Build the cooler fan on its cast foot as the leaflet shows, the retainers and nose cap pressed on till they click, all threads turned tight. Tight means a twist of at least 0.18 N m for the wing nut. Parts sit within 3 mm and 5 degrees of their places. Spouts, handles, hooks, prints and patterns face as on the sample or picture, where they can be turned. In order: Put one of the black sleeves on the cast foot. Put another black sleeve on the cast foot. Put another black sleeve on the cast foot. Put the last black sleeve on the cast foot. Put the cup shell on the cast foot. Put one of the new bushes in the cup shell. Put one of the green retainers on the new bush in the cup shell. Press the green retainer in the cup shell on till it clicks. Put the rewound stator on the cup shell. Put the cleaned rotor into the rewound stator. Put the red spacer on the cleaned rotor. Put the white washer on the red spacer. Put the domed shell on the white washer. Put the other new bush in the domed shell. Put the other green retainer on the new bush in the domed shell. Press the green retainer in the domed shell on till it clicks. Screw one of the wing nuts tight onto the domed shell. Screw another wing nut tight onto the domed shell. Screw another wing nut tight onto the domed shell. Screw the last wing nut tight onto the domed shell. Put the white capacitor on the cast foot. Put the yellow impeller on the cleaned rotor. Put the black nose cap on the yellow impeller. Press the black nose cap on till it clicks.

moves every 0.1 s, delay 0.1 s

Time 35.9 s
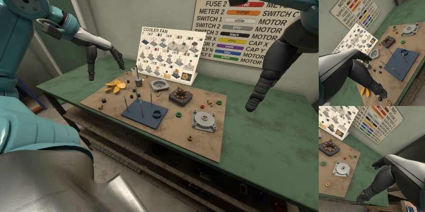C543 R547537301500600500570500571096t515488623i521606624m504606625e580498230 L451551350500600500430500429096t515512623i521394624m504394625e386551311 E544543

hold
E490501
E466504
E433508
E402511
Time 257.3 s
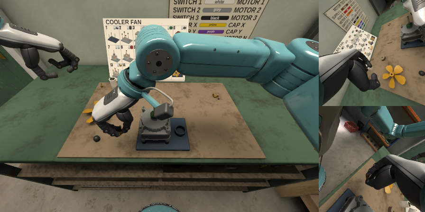C548 R474570295500600501401500485004t515536624i524554625m507554625e570532304 L426552328500600500429500430013t517473606i517433607m506457575e375553273 E500548

R525491505e522498495
R514502503
R505505502
hold
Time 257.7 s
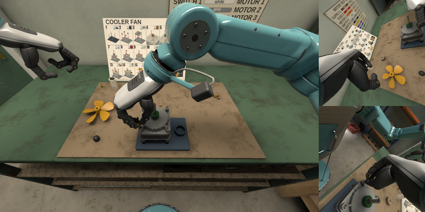C548 R483567297500600500401500483004t515536624i524554625m507554625e577532302 L426552328500600500429500430013t517473606i517433607m506457575e375553273 E500548

hold
hold
hold
R500502500
R501504500
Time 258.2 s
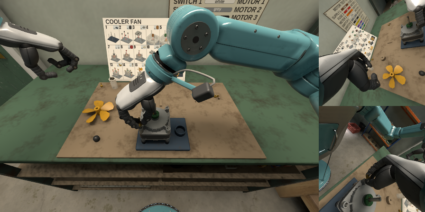C548 R483567297501600500401501483004t515536624i524554625m507554625e577533302 L426552328500600500429500430013t517473606i517433607m506457575e375553273 E500548

R501505500
R500505500
R500505499
R500504499
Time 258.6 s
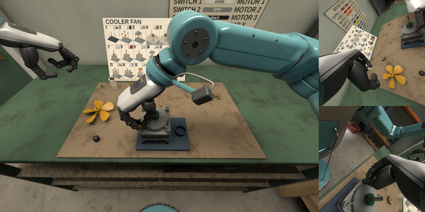C548 R483569297501600500401501483004t515536624i524554625m507554625e577534302 L426552328500600500429500430013t517473606i517433607m506457575e375553273 E500548

R500504500
R500504501
R500503500
hold
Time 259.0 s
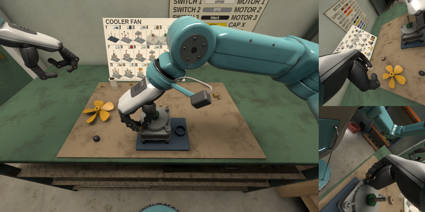C548 R483571297501600500401501483004t515536624i524554626m507555625e577535302 L426552328500600500429500430013t517473606i517433607m506457575e375553273 E500548

hold
Rt500505499i499497499m499497499
Rt500502500i500499500m500499500
Rt500499500i500501500m500501500
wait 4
R500499500
R501498500500503501500
R501499500500520501500
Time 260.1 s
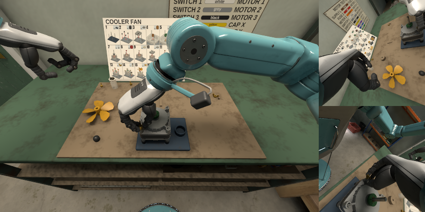C548 R483570297501600500401501484007t515535624i524556626m507556625e577534302 L426552328500600500429500430013t517473606i517433607m506457575e375553273 E500548

R501499500500539500500
R500499499501548500500t500501500
R500500500501551500500t500502500i500499500m500497499e488477499
R500500500500553500500
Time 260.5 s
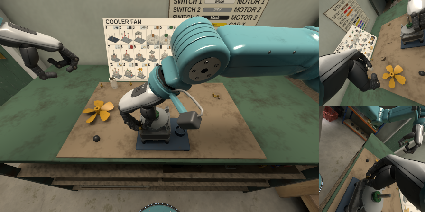C548 R484570296501600500407500536008t515535624i524556626m507558626e577525301 L426552328500600500429500430013t517473606i517433607m506457575e375553273 E500548

R500500500500555500500m500496498
R500500500500556500500i499498499m500495498
R500500500500557500500t500502500e447477498
R500500500501557500500t500503499m499494497e446472491
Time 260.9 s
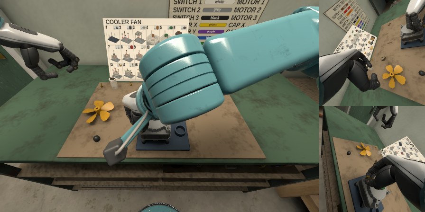C548 R483570297500600499459501591007t515535624i524555626m508558626e559516301 L426553328500600500429500430013t517473606i517433607m506457575e375553273 E500548

R500500500501556500500e448465482
R500494499501527500500
R500486499500482500500t501504499m499494498
R501485500499450500500e550506506
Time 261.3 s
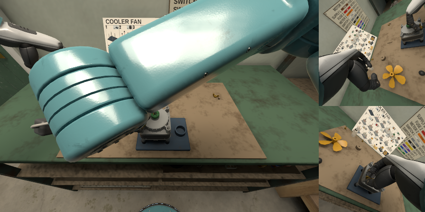C548 R484569296500600500510500599004t515537624i524554625m507557625e551507297 L426552328500600500429500430013t517473606i517433607m506457575e375553273 E500548

R502491500500439500500t500501500i500501500e559522509
R500497500500439501500t500499501i500504501m500504501
R500501501500441501500t500498501m500506502
R500500501500444501500i500502500
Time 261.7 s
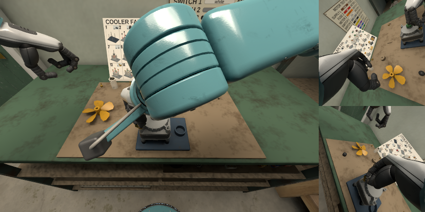C548 R484566296501600500433501574003t515538624i524556626m507554624e573518300 L426552328500600500429500430013t517473606i517433607m506457575e375553273 E500548

R500500500500446501500m500503501
R500500501500448500500t500499500
R500500501500448500500e499524505
R500500501500448500500
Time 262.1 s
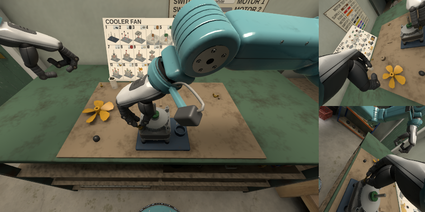C548 R484566296501600500400501508006t516537624i524557625m507558626e578530301 L426552328500600500429500430013t517473606i517433607m506457575e375553273 E500548

R500500501500445501500
R500501500500441500500e462519509
R499500500500438500500
R499500500501437500500
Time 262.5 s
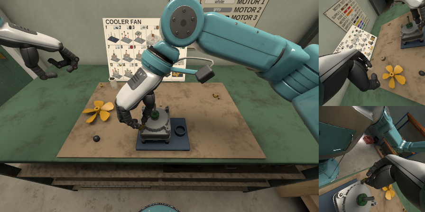C548 R484566297500600500425500434007t515536624i524557625m507558626e564538305 L426553328500600500429500430013t517473606i517433607m506457575e375553272 E500548

R499501500501437500500e444490500
R500501500501438500500e447470495
R500499500501453499500e462468492
R500499500501477499500
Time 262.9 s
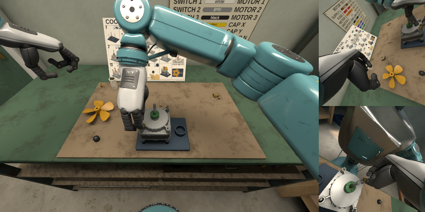C548 R483566297499600499502499400007t515536624i524557625m507558626e544531303 L426552328500600500429500430013t517473606i517433607m506457575e375553273 E500548

hold
R501501500500500500500
R500500500
R499502500500500500500
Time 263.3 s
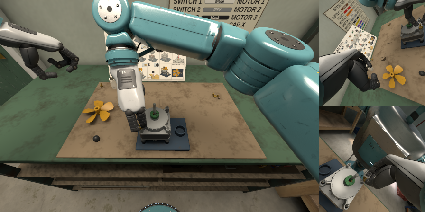C548 R484566297500600499513499401007t515536624i524557625m507558626e542530303 L426552328500600500429500430013t517473606i517433607m506457575e375553273 E500548

R499509500501497500500e499496499
R500515500500501500500e503496500
R500511500500524500500e524498503
R501505500500548500500e547502505
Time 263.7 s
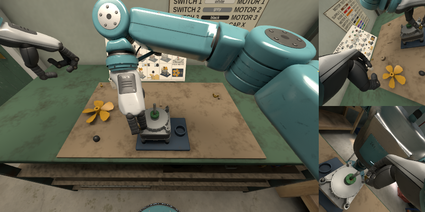C548 R483570297500600500511500401007t515536624i524557625m507558626e546529304 L426552328500600500429500430013t517473606i517433607m506457575e375553273 E500548

R502501500500561500500e558499503
R501500500500563500500
R500500500500563500500e556480490
R500500500500562501500m499498499
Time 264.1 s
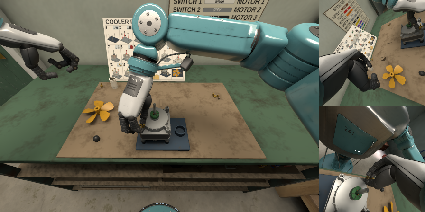C548 R483570297501600500433501426009t515535624i524558625m507560626e568525303 L426552328500600500429500430013t517473606i517433607m506457575e375553273 E500548

R501499500500556501500m499497499
R501499500500550501500e521454477
R500500500500545501500m500497498
R500500500500542501500t500502500m500496498
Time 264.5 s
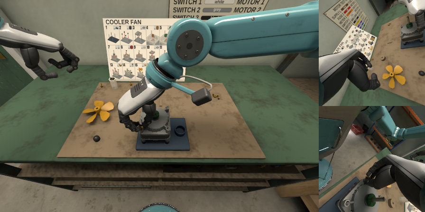C548 R484570297501600500400501494009t515535624i524558625m506560626e578507294 L426552328500600500429500430013t517473606i517433607m506457575e375553273 E500548

R500499500500538501500e481443467
R500499500500537500500e477454471
R500500499500540500500m500496499e480479487
R500501500500543500500e483501505
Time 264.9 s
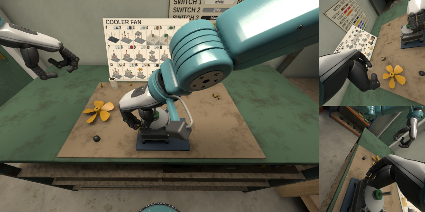C548 R484571297501600500412501547009t515535625i524558625m506559626e570490284 L426552328500600500429500430013t517473606i517433607m506457575e375553273 E500548

R500500501500546501500t501502500e476503508
R500499500500552500500m500496498e461500505
R499500499500559500500
R499500500500562500500m499496498e443498495
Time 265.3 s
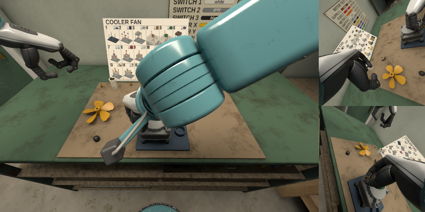C548 R484571297500600500462500593008t515535625i524558625m507558625e555491286 L426553328500600500429500430013t517473606i517433607m506457575e375553273 E500548

R500498500501552500500t500503499e456510503
R500490499500510500500
R500485500500466500500
R502488499500443500500t500501499e560513513
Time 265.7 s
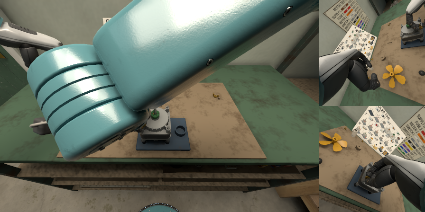C548 R483568296500600500502500600005t515537624i524558625m506556624e553493288 L426552328500600500429500430013t517473606i517433607m506457575e375553272 E500548

R502496499500439500500t500499500m500501501e562523514
R500500500500442500500t500498500m501503501e555529513
R500500501500446500500
R500500501500449500500
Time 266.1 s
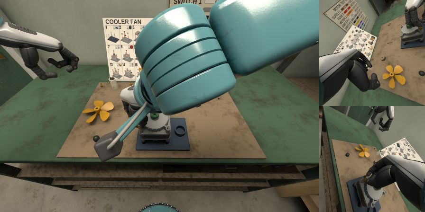C548 R484566296501600500427500569006t515536624i524558625m506557625e574504293 L426552328500600500429500430013t517473606i517433607m506457575e375553273 E500548

R500500501500452501500
R500500501500453501500
R500500501500452500500
R500500501500451500500
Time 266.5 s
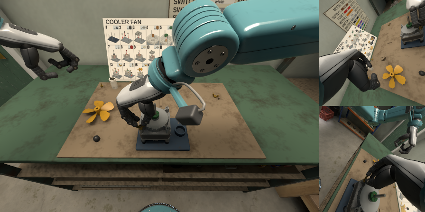C548 R484566297500600500400500507007t515536624i524558625m507558625e579520298 L426552328500600500429500430013t517473606i517433607m506457575e375553273 E500548

R500501501500447500500
R500501500500442500500e463528514
R499500500501439500500
R499500500501438500500
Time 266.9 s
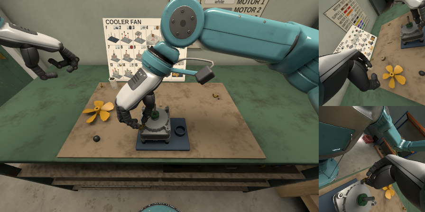C548 R484566297500600499424499435007t515536624i524558625m507558625e566532304 L426552328500600500429500430013t517473606i517433607m506457575e375553273 E500548

R500501500501437500500e441504502
R500501499501437499500e443484495
R499499499501451499500e456476492
R499499500501475499500
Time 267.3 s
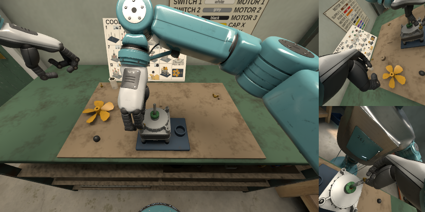C548 R483566297499600499501499400007t515536624i524558625m507558625e544529303 L426553328500600500429500430013t517473606i517433607m506457575e375553273 E500548

hold
hold
hold
R500509500501497500500e500495499
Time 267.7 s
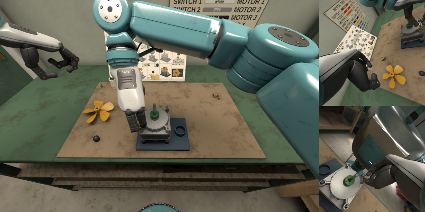C548 R483566297500600499513499401007t515536624i524558625m507558625e543528303 L426552328500600500429500430013t517473606i517433607m506457575e375553273 E500548

R501516500500499500500e502496500
R500513500500521500500
R500506501500546500500
R501501501500560500500
